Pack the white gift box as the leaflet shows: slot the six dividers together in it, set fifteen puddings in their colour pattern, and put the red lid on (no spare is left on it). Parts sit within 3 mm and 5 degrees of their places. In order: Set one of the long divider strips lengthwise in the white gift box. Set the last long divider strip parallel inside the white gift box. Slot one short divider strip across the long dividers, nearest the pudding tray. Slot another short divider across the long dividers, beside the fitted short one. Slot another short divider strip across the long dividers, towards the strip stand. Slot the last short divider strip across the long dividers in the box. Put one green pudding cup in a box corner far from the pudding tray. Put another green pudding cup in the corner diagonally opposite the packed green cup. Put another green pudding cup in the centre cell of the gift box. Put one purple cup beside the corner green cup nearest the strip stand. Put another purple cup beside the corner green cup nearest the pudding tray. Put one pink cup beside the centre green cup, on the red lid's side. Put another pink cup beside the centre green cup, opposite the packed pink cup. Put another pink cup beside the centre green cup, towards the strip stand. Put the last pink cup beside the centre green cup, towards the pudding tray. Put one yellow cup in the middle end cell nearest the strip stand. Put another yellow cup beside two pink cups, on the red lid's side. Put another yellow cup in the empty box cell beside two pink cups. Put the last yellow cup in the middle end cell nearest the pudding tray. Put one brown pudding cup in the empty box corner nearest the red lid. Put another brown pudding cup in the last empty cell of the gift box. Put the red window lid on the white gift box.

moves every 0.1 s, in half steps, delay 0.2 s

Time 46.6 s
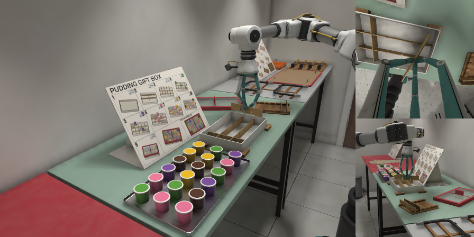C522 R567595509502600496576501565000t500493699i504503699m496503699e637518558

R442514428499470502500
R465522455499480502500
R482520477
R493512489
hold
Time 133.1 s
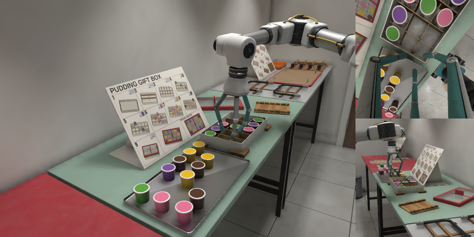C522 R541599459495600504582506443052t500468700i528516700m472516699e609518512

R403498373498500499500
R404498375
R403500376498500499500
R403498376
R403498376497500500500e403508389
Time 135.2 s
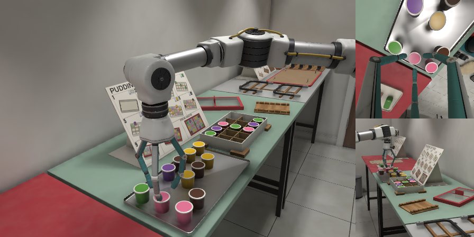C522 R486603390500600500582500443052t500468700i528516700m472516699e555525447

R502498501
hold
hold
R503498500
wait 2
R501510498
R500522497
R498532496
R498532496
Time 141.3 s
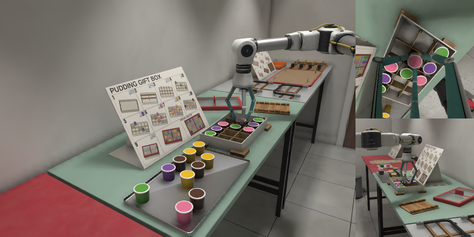C522 R564607511500600500582500443040t500475699i522513699m476514699e653528522

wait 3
R501496496
hold
hold
R500500497500502500500
R498506499t500505499i492496498m508494498
Rt500502499i497499499m503498499
Rt500499500i501500500m499500500
Rt500499500i501501500m499501500
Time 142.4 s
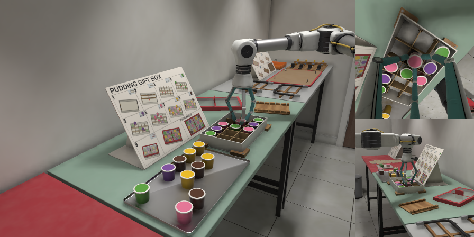C522 R564608511500600500582500442040t500474699i522513699m476514699e652529522

Rt500498500i502501500m499501500
Rm499501500
R503494497
R503478497t500499500i501500500
R499460492t500496500i503501500m498501500
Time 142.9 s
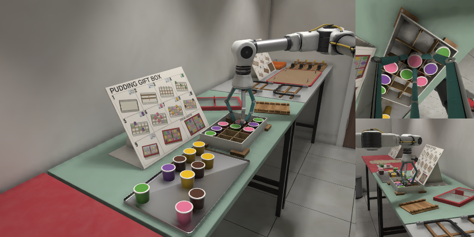C522 R564608511500600500582500442045t500472699i525515699m474515699e652529522

R486446467500502500500
R471446439500506500500
R454460406500508500500
R445476383500510500500e420480495
R438488369500510500500e406476491
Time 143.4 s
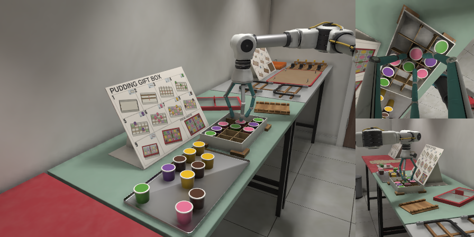C522 R562601506500600500581500441051t500468699i528516700m472516699e650527522

R436494365500512500500e397480486
R436498362500512500500e391484481
R436498362500512500500
R437498360500512500500
R437498360500512500500
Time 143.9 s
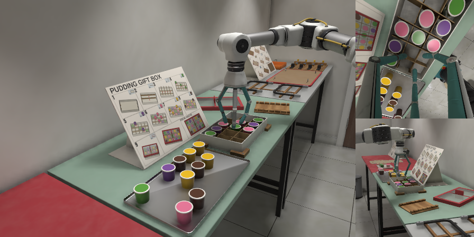C522 R548599479500600501576500434051t500468699i528516700m472516699e627522518

R436498362499512502500
R436498362499512502500e383490446
R436498362499512502500e384492439
R436498362500512500500e384492430
R436498362500512500500e387494423
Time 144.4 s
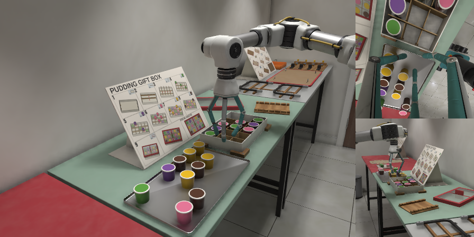C522 R536599453500600501570500429051t500468699i528516700m472516699e603519509

R436498362499512502500e392496417
R436498362499514502500e397496411
R436498362499514502500
R436500362499512502500
R436500362499512502500
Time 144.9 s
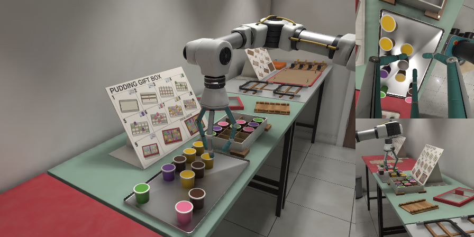C522 R524599429500600500564500423051t500468699i528516700m472516699e585518496

R436498362499512502500
R436498362500512500500
R436498362502512501500
R438500363500512503500
R444500374500510503500
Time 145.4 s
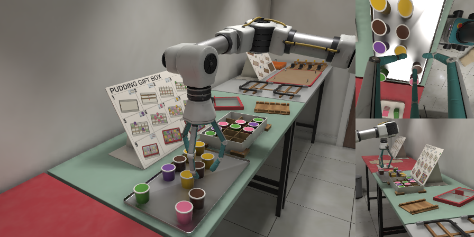C522 R511599403501600500558500418051t500468699i528516700m472516699e567518474

R451504391499510502500
R464512422
R479522451
R489520475
hold
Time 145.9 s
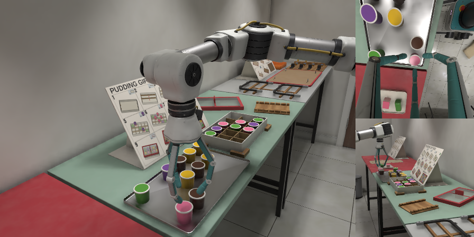C522 R501601381501600500552500415051t500468699i528516700m472516699e556521449

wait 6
R503500500
hold
hold
hold
R503510500
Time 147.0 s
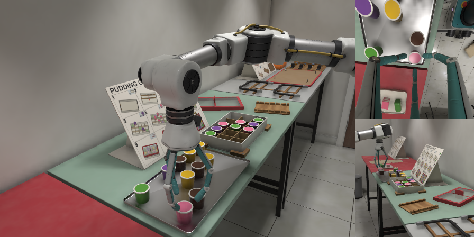C522 R500603380500600500552500415051t500468699i528516700m472516699e556522449

R503522500
R503532500
R503534500
R501524498
R501514498
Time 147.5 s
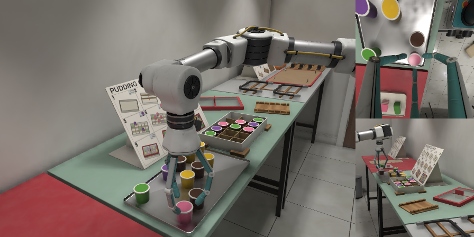C522 R500606380501600500552500414051t500468699i528516700m472516699e556524449

hold
Rt500502500i498499500m502499500
Rt500508500i496498500m504497500
Rt500504500
Rt500504500i496498500m504497500
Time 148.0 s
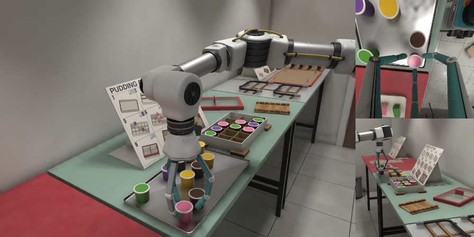C522 R500609380500600500552500415047t500471699i526515699m474515699e556526449

Rt500499500i496497500m499500500
Rt500501500i499499500m502499500
Rt500505499i494497498m507496498
Rt500509498i491495497m512493497
R501494498i490495497
R501476498
R503452500
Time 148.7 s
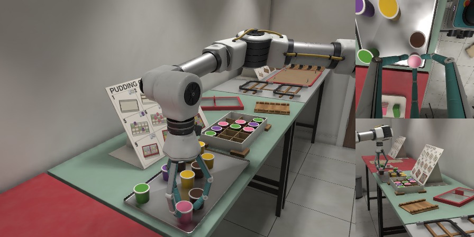C522 R500609380500600500552500415040t500474699i522513699m476514699e556526449

R505420504
R510400516
R524412549
R540440586500502500500
R552470615
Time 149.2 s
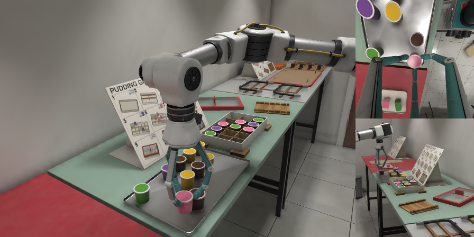C522 R501600381500600500552500415040t500474699i522513699m476514699e557520450

R558486630
R562494634
R564498635
R564500635
R562500634e584500611
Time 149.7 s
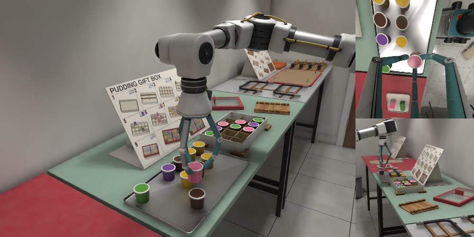C522 R511592404499600500551500414040t500474699i522513699m476514699e569515475

R562498634501502498500e591500606
R561498633e595502599
R562498631e600502592
R561500633
R562500634
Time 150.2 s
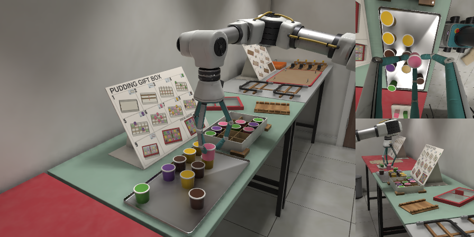C522 R522592428499600500551500414040t500474699i522513699m476514699e583515493

R562500634
R562498634
R561498633m510492497
R562498631
R562498631
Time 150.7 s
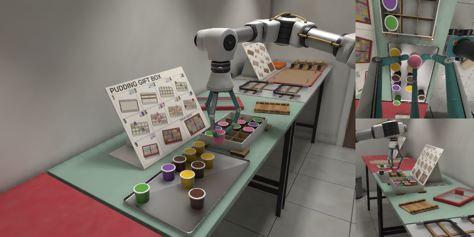C522 R535593457500600500550500414040t500474699i522513699m476514699e608518511

R559500629501502498500e611514539
R555506620e600512530
R542526590
R529548559
R514558527
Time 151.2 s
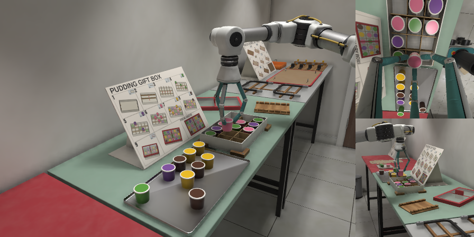C522 R546594482500600500550500413040t500474699i522513699m476513699e629520519

R507558511
R504550501
R503542497502500501500
R500528497
R500514497
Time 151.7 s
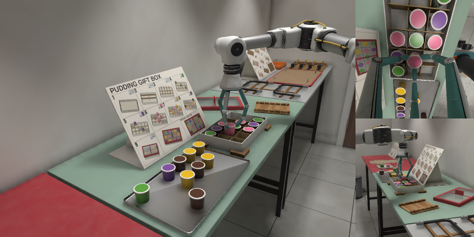C522 R549604488500600500550500413040t500474699i522513699m476513699e631525520

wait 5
R501496496
hold
R498496496i492495498m511494497
hold
hold
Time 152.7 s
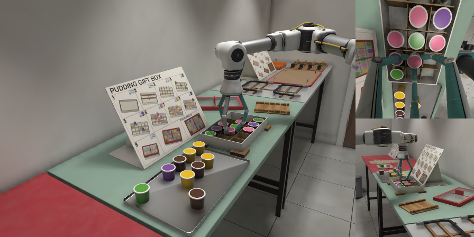C522 R548607488500600500550500413040t500474699i522513699m476513699e631526520

hold
hold
R503502497
R503508497t500506499i494496499m508495498
Rt500502499i498499499m503498499
R501504498t500499500i501500500m499500500
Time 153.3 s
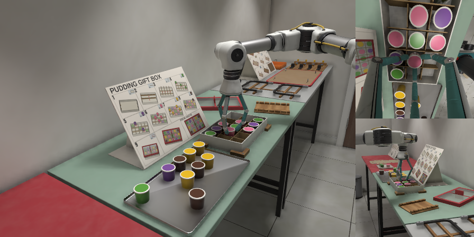C522 R548608488500600500550500413040t500474699i523513699m477514699e631526520

Rt500498500i501501500m499501500
Rt500498500i501501500m498501500
Ri501501500
R500494497
R500478497i501501500
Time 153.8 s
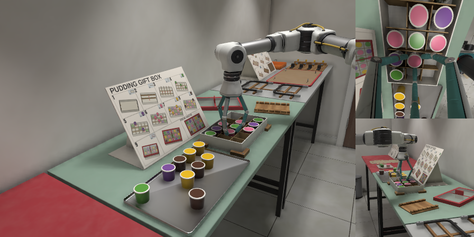C522 R548608488500600500550500413045t500471699i524514699m474515699e631527520

R495458493500498500500t500497500i503502500m498501500
R475446477500488500500i503502500
R448446456500476500500
R419462431500464500500e404480471
R398478419500456500500e382484460
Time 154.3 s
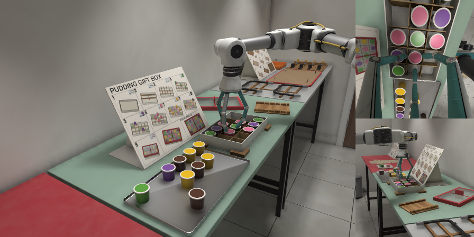C522 R547603486500600500552500415051t500468699i527516699m473516699e630525520

R389490408500450500500
R386496406500450500500
R393500412502452501500
R407504424500458503500
R434514444500470503500
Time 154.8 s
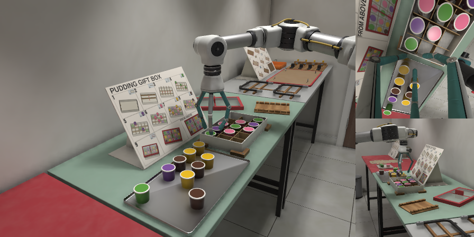C522 R527599471501600500575499434051t500468699i528516699m472516699e608522512

R460522464500482503500
R481520482
hold
R498502496500498500500
hold
